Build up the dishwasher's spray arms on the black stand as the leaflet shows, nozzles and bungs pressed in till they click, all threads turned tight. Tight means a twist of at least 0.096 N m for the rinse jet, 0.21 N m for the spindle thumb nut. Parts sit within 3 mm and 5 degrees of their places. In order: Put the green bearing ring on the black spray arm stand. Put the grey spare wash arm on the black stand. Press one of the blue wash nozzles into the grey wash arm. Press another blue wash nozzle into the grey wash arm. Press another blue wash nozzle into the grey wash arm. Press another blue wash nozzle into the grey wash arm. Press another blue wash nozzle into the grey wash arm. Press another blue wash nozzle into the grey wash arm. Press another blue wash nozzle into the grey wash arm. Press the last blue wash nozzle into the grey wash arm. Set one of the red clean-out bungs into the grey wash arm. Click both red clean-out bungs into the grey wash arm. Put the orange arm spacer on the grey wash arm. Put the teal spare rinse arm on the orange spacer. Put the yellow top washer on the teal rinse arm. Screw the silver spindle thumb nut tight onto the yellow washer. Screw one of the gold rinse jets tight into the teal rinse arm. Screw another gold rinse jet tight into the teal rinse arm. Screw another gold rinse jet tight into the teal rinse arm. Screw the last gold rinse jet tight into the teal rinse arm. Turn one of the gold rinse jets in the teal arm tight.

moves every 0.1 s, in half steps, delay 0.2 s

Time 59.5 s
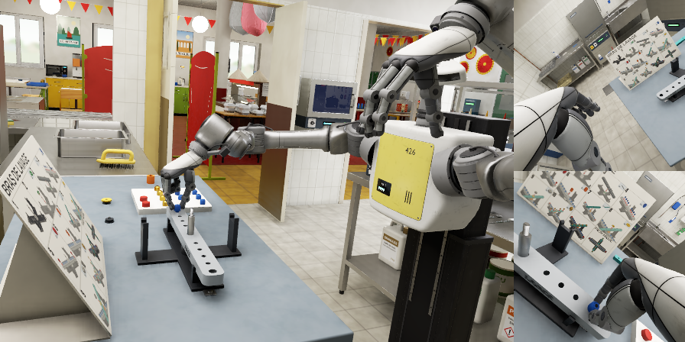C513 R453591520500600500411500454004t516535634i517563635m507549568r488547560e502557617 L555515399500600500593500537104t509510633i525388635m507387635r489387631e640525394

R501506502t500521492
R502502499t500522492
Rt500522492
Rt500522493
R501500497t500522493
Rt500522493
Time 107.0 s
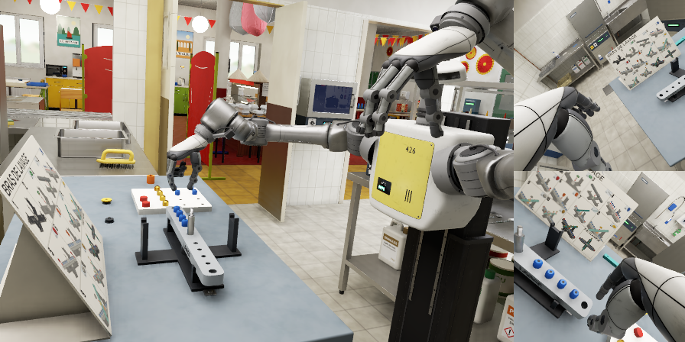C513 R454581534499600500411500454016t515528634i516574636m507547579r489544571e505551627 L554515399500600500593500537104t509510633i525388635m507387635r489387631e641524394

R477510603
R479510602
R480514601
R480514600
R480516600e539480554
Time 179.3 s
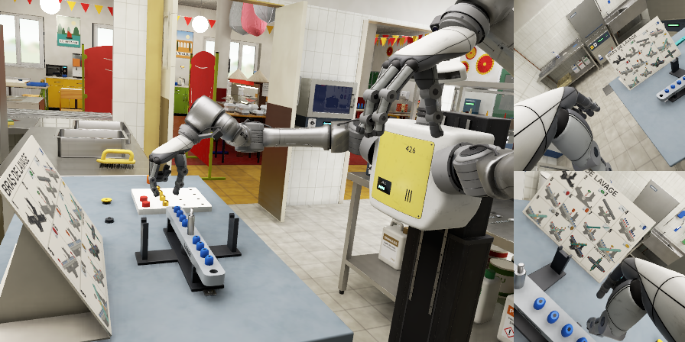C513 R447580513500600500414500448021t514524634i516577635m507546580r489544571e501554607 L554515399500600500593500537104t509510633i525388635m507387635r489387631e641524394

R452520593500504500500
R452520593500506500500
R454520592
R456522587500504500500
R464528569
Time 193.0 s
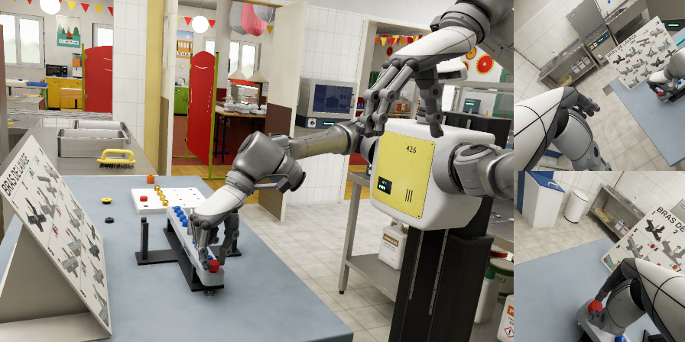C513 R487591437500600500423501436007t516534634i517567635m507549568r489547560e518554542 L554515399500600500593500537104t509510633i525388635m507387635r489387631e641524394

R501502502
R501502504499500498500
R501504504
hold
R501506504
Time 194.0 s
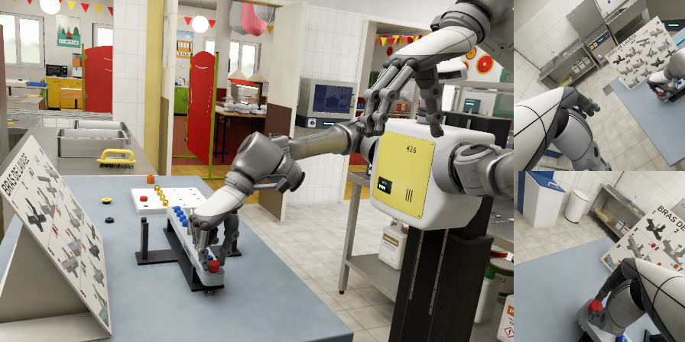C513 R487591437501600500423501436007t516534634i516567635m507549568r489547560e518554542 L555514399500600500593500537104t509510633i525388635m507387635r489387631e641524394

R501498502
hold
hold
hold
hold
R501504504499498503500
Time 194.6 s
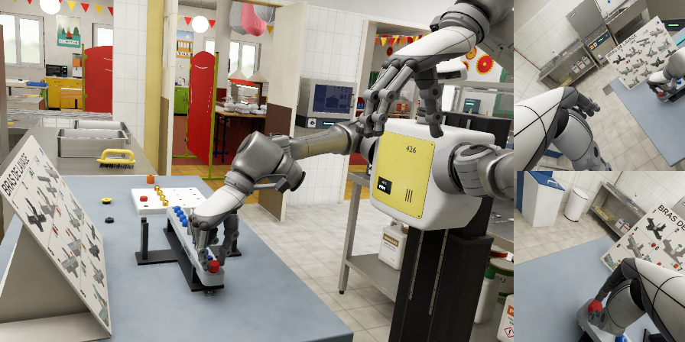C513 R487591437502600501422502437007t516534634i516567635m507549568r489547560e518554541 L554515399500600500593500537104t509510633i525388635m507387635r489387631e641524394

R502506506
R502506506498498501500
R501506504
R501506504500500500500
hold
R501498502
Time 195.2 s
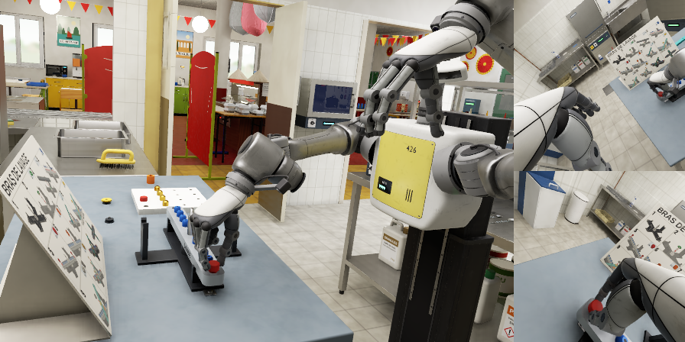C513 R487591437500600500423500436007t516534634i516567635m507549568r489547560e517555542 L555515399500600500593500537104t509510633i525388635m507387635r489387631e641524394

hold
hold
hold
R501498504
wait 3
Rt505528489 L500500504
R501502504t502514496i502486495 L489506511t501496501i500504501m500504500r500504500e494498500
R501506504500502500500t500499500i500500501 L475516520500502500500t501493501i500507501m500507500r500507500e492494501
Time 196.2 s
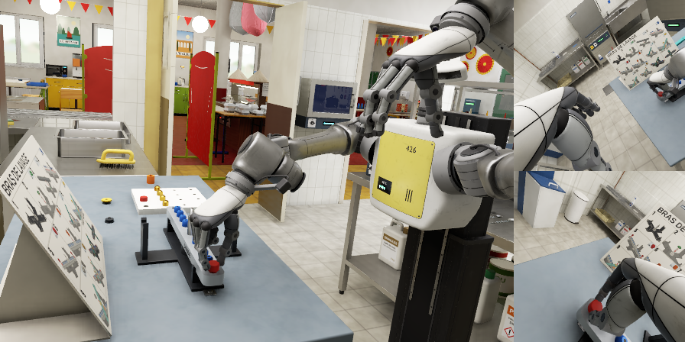C513 R487591437500600500423500436007t516534634i516567635m507549568r489547560e517554542 L554515399500600500593500537104t509510633i525388635m507387635r489387631e641524394

R501506504i500501500 L457528529t501491500i500509500m500510500r500510500e476508498
L444536534500504500500t502491500i500509500m500510500r500510500e456520497
Rt500499500i500499499 L437542537500506500500t502490500i500510500m500510500r500510500
R501498504t500499500i500500499 L440544540t502490500i500510500m500510500r500510500
R501480504t499496500i499505500m500500501r500499501 L442544539499504503500t502490500i500510500m500511500r500510500
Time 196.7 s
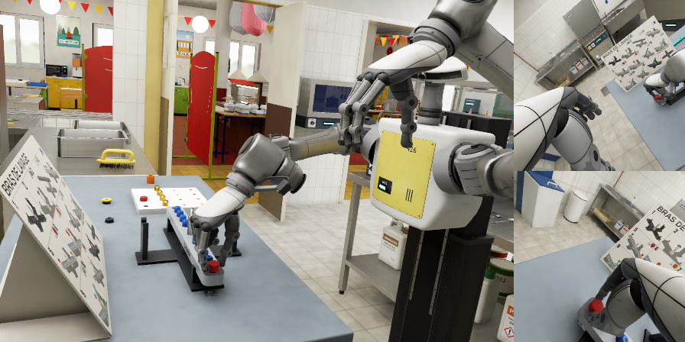C513 R487592437500600500423500437011t516532634i516569636m507549568r489547560e518555542 L546521404501600500593499536085t510499634i525399636m506398635r489398631e635525394

R500462506t499492500i500509500m500499505r500498505 L444544538499506503500t502490500i500509500m500511500r500511500
R497448514t499494500i500507500m500499504r500497507 L444546538501506502500t502490500i500510500m500511500r500511500
R489448528i500503500m500499507r500498507 L441548537500504500500t502490500i500510500m500510500r500511500
R477456552m500499508r500499505 L441548537500504500500t501492500i500506499m500505500r500505500
R464468575500504500500r500500504 L443548536499504503500t500498500i500505499m500504500r500504500
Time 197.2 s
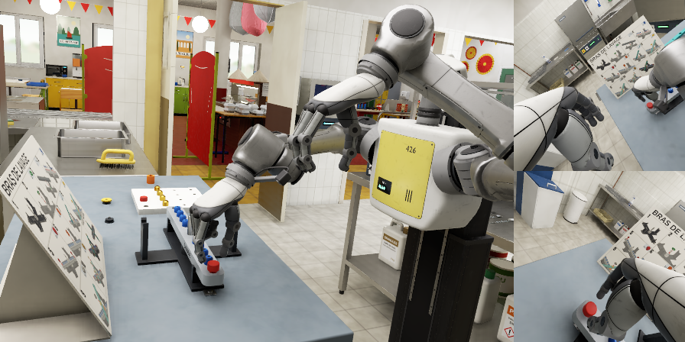C513 R487586438500600500423500437021t514525634i516577635m507548572r489545565e517552543 L529534414500600500595500531052t513483634i525415636m506416635r489415631e621533394

R457476589i500499500e461496568 L444550538499504503500t500498500
R454478592500504500500r500500501e464498575 L446550538500506500500t500494499i500505500m500503500
R452480595500506500500m499501501e468498574 L447552535500506500500t500499500i500500501m500501500
R452480595501506497500 L446552533499504503500t500497500i500501500m500501500
R452480595501504497500 L446552533499504503500t500502500i500499500m500499500
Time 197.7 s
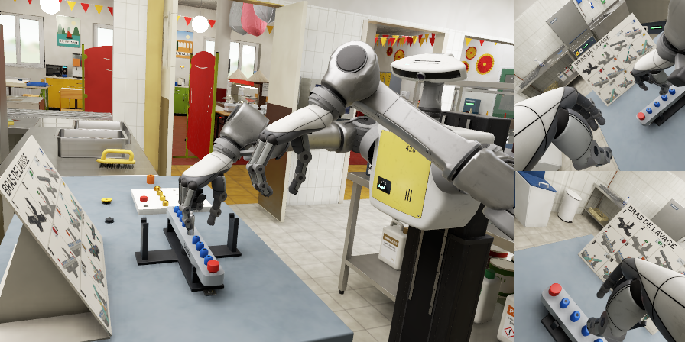C513 R476577457499600499421499439021t514524634i516577636m507546579r489544571e507550560 L513548423501600500596499527035t514475634i525424635m506424635r489423631e607541398

R453486597502504499500 L447554535t500501500i500499500
R451496597502504499500 L447556535500504500500e452546527
R452506595502504499500e490506574 L451552534501504502500e455546528
R452512595500506500500 L457548527499504503500e461540527
R454514594500506500500 L465536522e470526522
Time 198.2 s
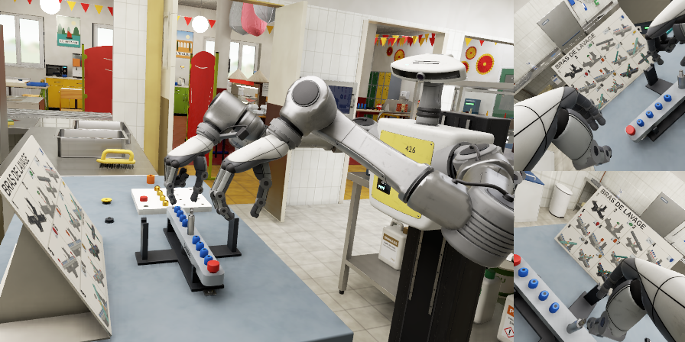C513 R463574483500600500418499442022t514524634i516577636m506547580r489544571e501551582 L497563432501600500597499523035t514475634i525424635m506423635r489423631e595551403

R454518594 L477528517
R452518595501504497500 L485518512
R452516595499506498500 L494506507
R454516594500506500500 L500500504
R454516594
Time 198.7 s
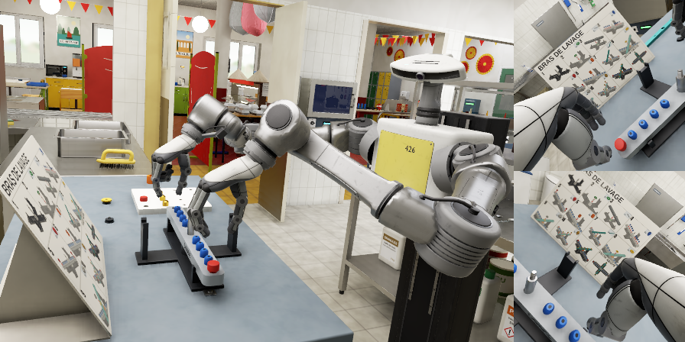C513 R449578509500600500416500446022t514524634i516577636m506547580r489544571e500554603 L488573437500600500598500521035t514475634i525423635m506423635r489423631e588557408

R454516592500504500500
R454518592500506500500e511500551
R454518592500506500500
R454516592501504502500
R454516594501504502500
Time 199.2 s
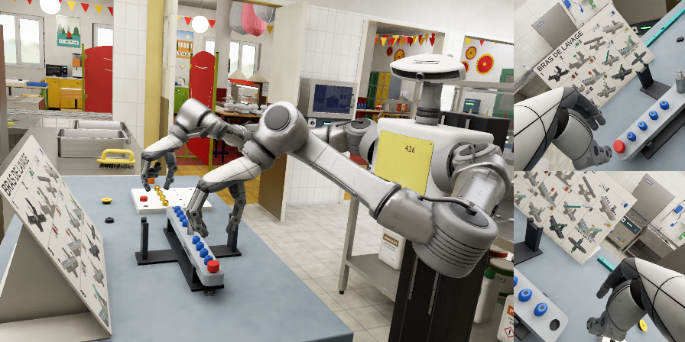C513 R436583534500600500413500450022t514524634i516577636m506547580r489544571e503556621 L488573438500600500598500521035t514475634i525423635m506423635r489423631e588557409

R455516592500506500500
R457518589500506500500
R465524571
R475532552
R487542528
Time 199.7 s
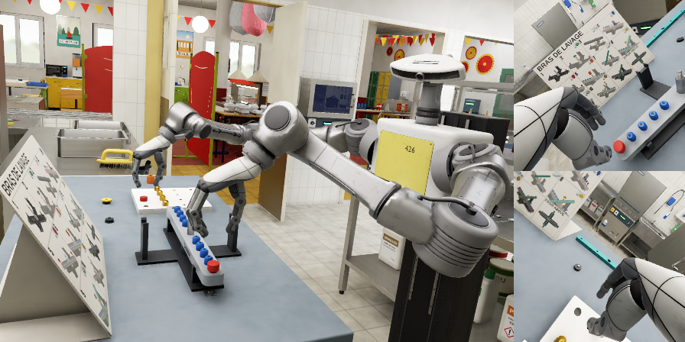C513 R423589560500600500411500454022t514524634i516577636m506547580r489544571e507556633 L488573438500600500598500521035t514475634i525423635m506423635r489423631e588557409

R496548512
R501540504
R503528501
Re498502494
R504500499
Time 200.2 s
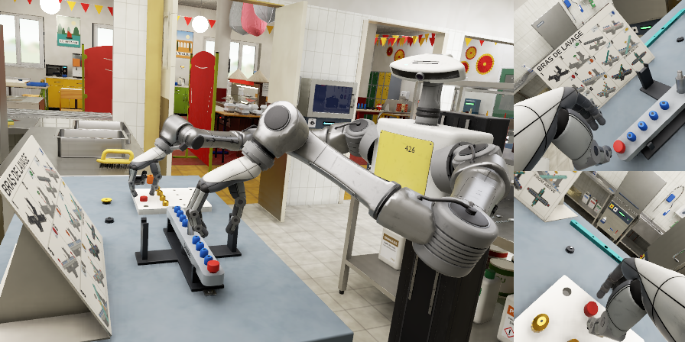C513 R419600568500600500411500454022t514524634i516577636m506547580r489544571e509561636 L488573438500600500598500521035t514475634i525423635m506423635r489423631e588557409

R504496499500502500500
hold
R503498501
R503498501
hold
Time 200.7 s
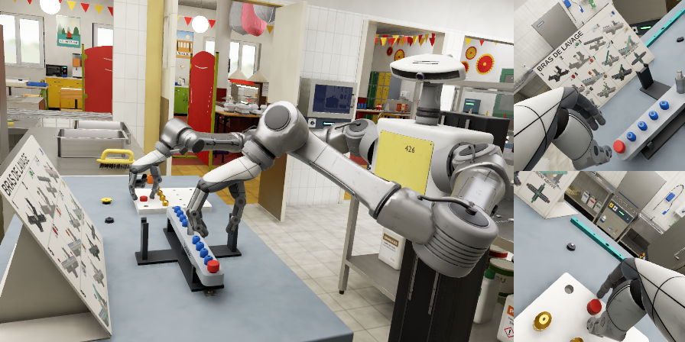C513 R419602568500600500411500455022t514524634i516577636m506547580r489544571e510562636 L488573438500600500598500521035t514475634i525423635m506423635r489423631e588557409

R503496497 L504498500
L506496500
hold
hold
hold
Rt500503500i500496500 L502512499t500497500i500504500m500504500r500504500
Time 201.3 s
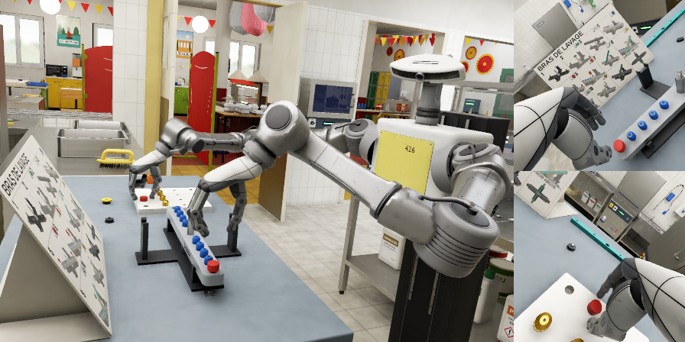C513 R419602567500600500411500455022t514524634i516577636m506547580r489544571e509562636 L488573438500600500598500521035t514475634i525423635m506423635r489423631e588557408

Rt501504500i500494500 L502524499t501496500i500505500m500505500r500505500
Rt501504500i500494500 L503530501i500505500m500505500r500505500
Rt501504500i500494500 L503530501t500497500i500505500m500505500r500505500
R504498499i500494500 L502532499t500497501i500505500m500505500r500505500
Rt500503501i500494500 L504530499i500506500m500505500r500505500
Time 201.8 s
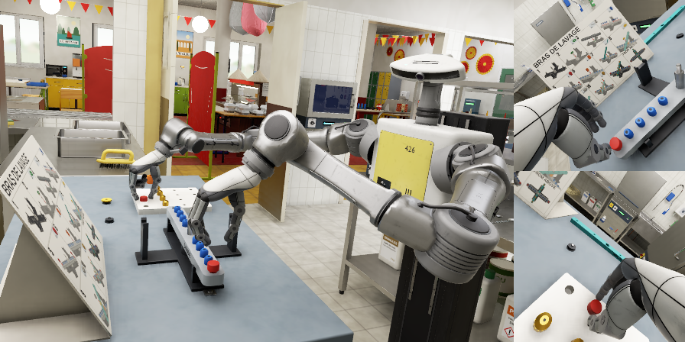C513 R419602567500600500411500455015t515528634i516571636m506547580r489544571e509562636 L488578438500600500598500521026t515471634i525429636m506429635r489428631e589560408

Rt500503501 L504526499t501496500i500506500m500505500r500505500
R503496501t501504500i500499499 L503522501t501494500i500506500m500505500r500505500
R503486501t501511497i502486496m500500499r500500499 L503510501t501494500i500506500m500505500r500505500
R504470499t502522492i504475491m500500496r500500497 Lt501495500i500506500m500505500r500505500
R506454493t503531487i506467485r500500497 Lt501495500i500506500m500505500r500505500
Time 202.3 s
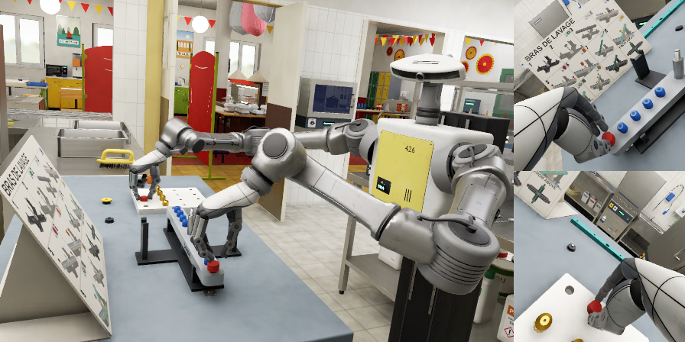C513 R419602567500600500411500455010t515531635i516568636m506548580r489544571e509562636 L488586438500600500598500521011t516465635i525438636m506437636r489437631e590565409

R513446489t503531488i506469486m500500497r500500497 L504498499t501495500m500505500r500505500
R525448471t503532488i506469486m500500497r500500497 Lt501495500m500504500r500504500
R540454453t503531488m500500497r500500497 Lt501495500
R551462438t504532487m500500497r500501497 Lt501493498i499505498m500502499
R559466429500498500500t504532487m500500497r500501497 Lt502483493i498510495m500505497
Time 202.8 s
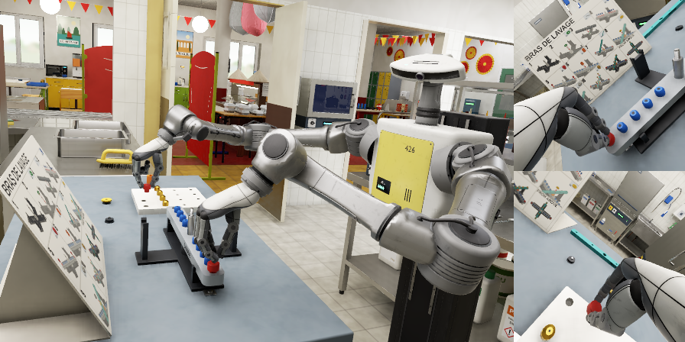C513 R423590562500600500411500455008t516532634i517565636m507548575r489544566e508557635 L488586438500600500598500521000t517457635i525444636m506444636r489444632e590565408

R561470424t503531487m500500497r500501497 Lt502484494i498510496
R563474423t503531488i506468485m500500497r500501497e487494464 Lt501490497i498506498m500503499
R563478423502498499500t503531488m500500497e484490459 Lt500499499i499502499m500500501
R564486425t503531488m500500497r500501499
R554494435499498498500t504531487m500501498 Lm500501500
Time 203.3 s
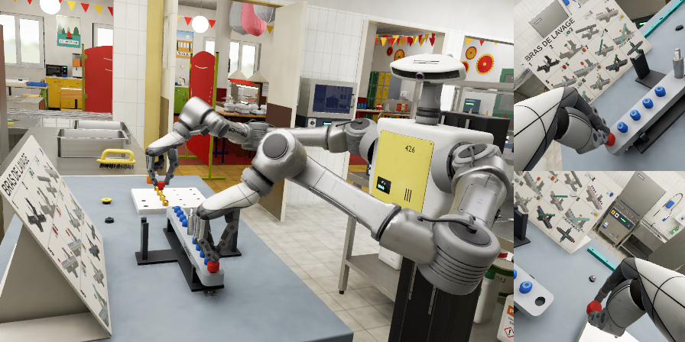C513 R438582542499600500411499454008t516532634i517565636m507548570r489546561e506555630 L488586438500600500598500521000t518454634i525445636m507446635r489445632e590565408

R543506450t504531487
R529522468t504531487
R515534484t504531488
R508534493t504531488
R504524499t504531488
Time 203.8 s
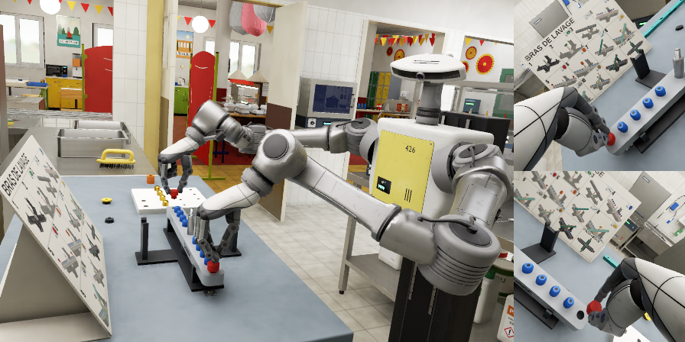C513 R450584528500600500412500453008t516533634i517565636m507549568r489546560e504557621 L488586437500600500598500521000t518456634i525445635m507446635r489445632e590565408

R503510501t504531488
Rt504531488
Rt504531488
Rt504531488
Rt504531488
Rt504531488
R501500502t504531488
Rt504531488
Rt504531488
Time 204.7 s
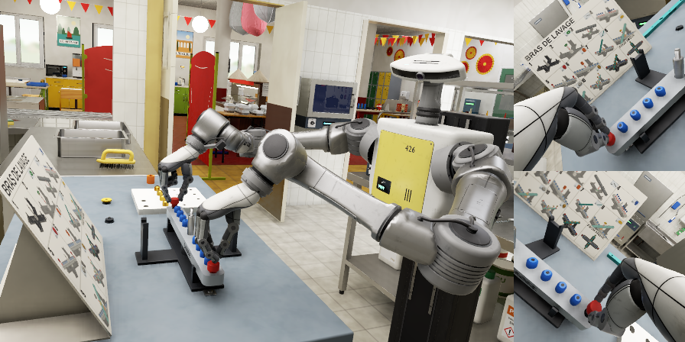C513 R450589528500600500412500453008t516533634i517565636m507549568r489546560e504560621 L488586437500600500598500521000t518456634i525445635m507446635r489445632e590565408

Rt504531488
Rt504531488
Rt504531488
R503498503t504531488 L501502502
R505502502t504531488 L501506502
R505506502t504531488 L503510501
R503508501t504531488 L503510501t500496499i499503499
R503508501t504531488 L503508501
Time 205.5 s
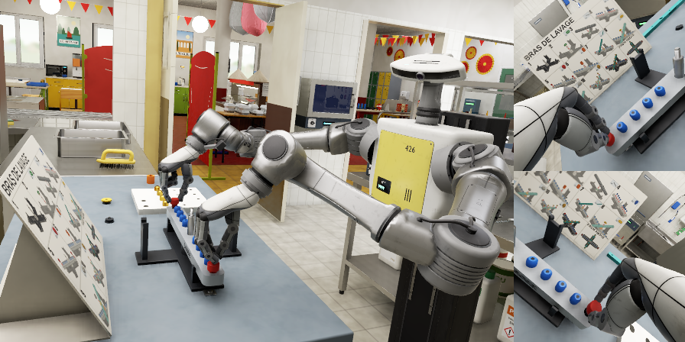C513 R450589528500600500412500453008t516533634i517565636m507549568r489546560e504561621 L488587438500600500598500521000t518456634i525445635m507446635r489445632e590565409

R503512501t504531488 L502504499
R501514502t504531488 L502506499t500496499
Rt504531488
R502508499t504531488 Lt501497499
Rt504531488
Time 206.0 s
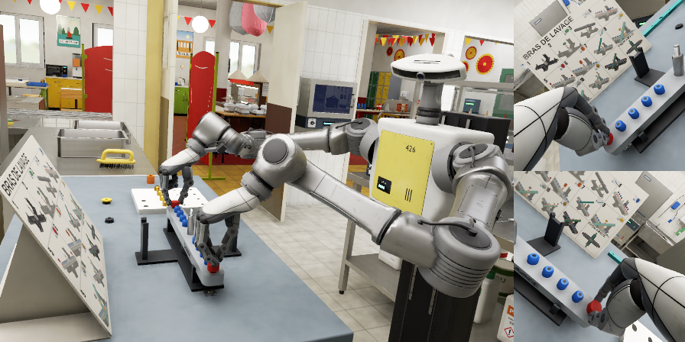C513 R450591528500600500412500453008t516533634i517565636m507549568r489546560e505562621 L488588438499600500598501521000t518455634i525445635m507446635r489445632e591566409

Rt504531488 Li500502499
R503510501t504531488 L502508499
R503514501t504531488 L502514499
R501518502t504531488 L503518501i499502500
R500522500t504531488 L502522499
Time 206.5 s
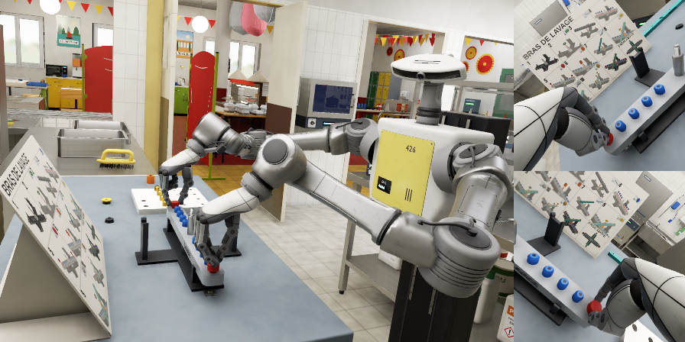C513 R450591528500600500412500453008t516533634i517565636m507549568r489546560e505562621 L488588438499600500598501521000t518456634i525445635m507447635r489445632e591566409

R502526499t504531488 L501526497
R502528499t504531488 L501528497
R500530500t503530488 L501530497500500496500t501497499m500499500
R500526500t504531488 L504526499
Rt504531488 L504526499
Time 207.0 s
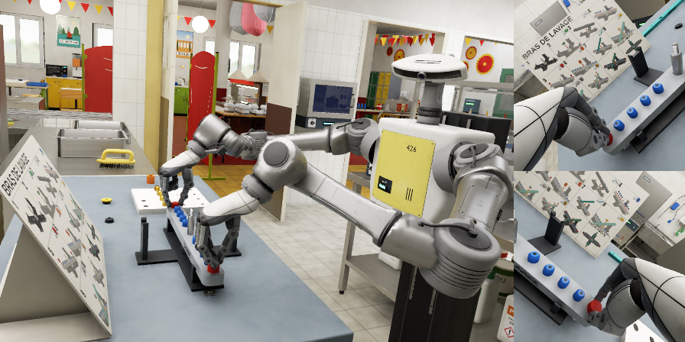C513 R451593528500600499412499453008t516533634i517565636m507549568r489546560e505563621 L488590438498600500598502521000t517456634i525446635m507447635r489445632e591568409

Rt504531488 Li500501499
R501524502t504531488 L501524497
R501518502t504531488 L501520497
R501512502t504531488 L502514499
R501504502t504531488 L504508499
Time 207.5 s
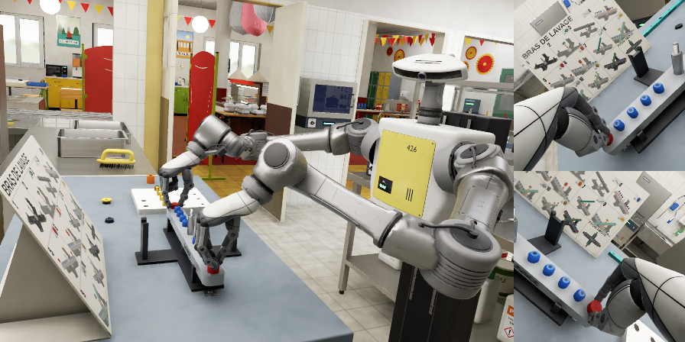C513 R451593528499600499412499453008t516532634i517565636m507549568r489546560e505564621 L488590438498600500598502521000t517456634i525446635m507447634r489445632e591568409

R501502502t504531488 L504504499
Rt504531488
Rt504531488 Li500501500
Rt504531488
Rt504531488
